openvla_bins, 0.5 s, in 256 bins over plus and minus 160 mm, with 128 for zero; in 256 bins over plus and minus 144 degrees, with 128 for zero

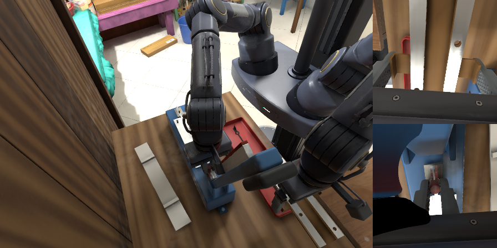R 64 124 635, 10 64 76, -93 34 -16, 14. L 262 176 529, 10 64 76, -93 33 -15, 103. Base. Camera 666, -10 -64 -76

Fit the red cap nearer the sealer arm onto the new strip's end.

129 133 134 128 128 128 0 128 128 128 128 128 128 216 128 128 128
